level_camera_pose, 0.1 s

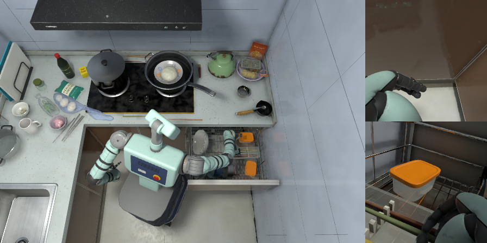R 464 1882 605, 52 85 2, 0 2 -100, 0, tips 15 30 90, 16 47 91, 5 37 57. L -538 1959 528, 23 61 76, 83 -54 18, 81, tips 13 10 103, 18 -89 104, 3 -89 105. Base. Camera 2390, 0 91 42, 100 0 0
R616971401552585502500502400000t500500500i500500500m500500500 L366990382523561576583446518081t500500500i500500500m500500500 B500500500

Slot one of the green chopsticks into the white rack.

Rt500501500i501498499m500500501
